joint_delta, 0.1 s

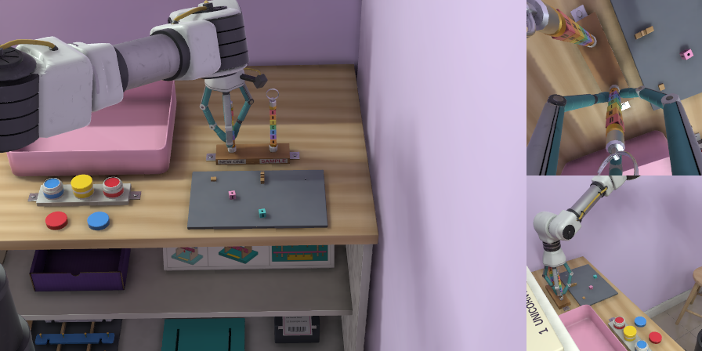R joints 76 7 -112 61 89 -63 -107, 650 -3 53, 0 1 -100, -96 28 0, 9, tips 0 -11 198, 16 7 199, -1 5 196. Torso joints 499. Base. Camera -436 -1002 1231, 58 48 -66, 63 -78 -2

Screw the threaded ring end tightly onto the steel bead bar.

R501502500502499500502502t500499500i500502500m498499500 B500500500
